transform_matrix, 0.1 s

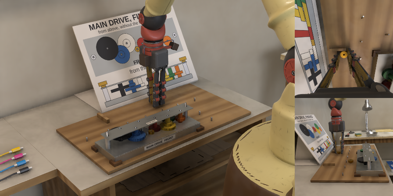R 641 -303 37, 0 0 -100, -95 30 0, 24. Camera -222 885 732, 54 -72 -43, -81 -59 -3
matrix: -0.300 -0.954 0.001 0.641 -0.954 0.300 -0.002 -0.303 0.001 -0.002 -1.000 0.037; gripper: 0.024

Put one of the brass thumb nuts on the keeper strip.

matrix: -0.300 -0.954 0.001 0.641 -0.954 0.300 -0.002 -0.303 0.001 -0.001 -1.000 0.040; gripper: 0.000
